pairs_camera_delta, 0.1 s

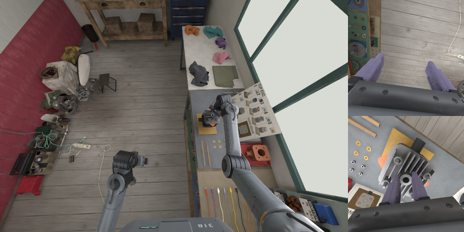R 290 -10 867, 0 40 92, -67 -68 30, 27. L -203 266 669, 0 40 92, -100 2 -1, 94. Base. Head -2 66. Camera 1007, 0 -40 -92

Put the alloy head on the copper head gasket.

R: position x=+0 y=+0 z=+2 grip=-27 | L: position x=+0 y=+0 z=+0 | base forward=+0 left=+0 turn_left=+0.0
